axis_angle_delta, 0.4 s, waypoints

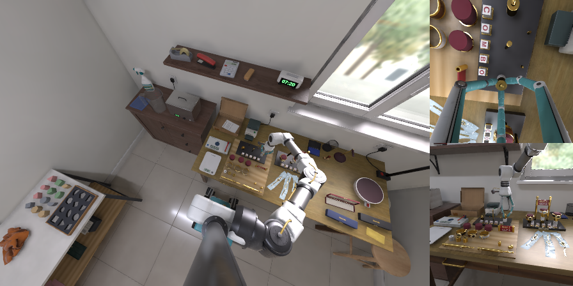R 614 -197 73, 0 0 -100, 93 -37 0, 20, tips 0 -16 199, 15 8 199, -14 8 199. Base. Camera 34 15 1257, 39 17 -91, 38 -92 0

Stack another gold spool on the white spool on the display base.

position: 0.0 0.0 0.0; gripper: 2.8; thumb: 0.0 -0.5 0.0; index: 0.4 0.2 0.0; middle: -0.5 0.3 0.0
